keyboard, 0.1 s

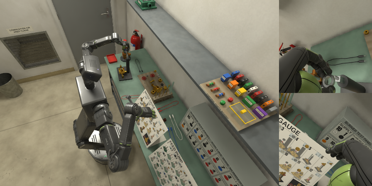R 74 909 480, 0 100 -1, 92 1 40, 96, tips 15 -12 123, 21 106 124, 4 106 125, -13 107 122, -28 104 102. L -101 956 1257, 0 100 0, -72 0 -70, 21, tips 15 -28 124, 24 -64 125, 7 -64 125, -10 -43 56, -22 -42 50. Base. Camera 2114, 3 80 60, 100 -4 0

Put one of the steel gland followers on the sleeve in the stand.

L> a23 f1 x15
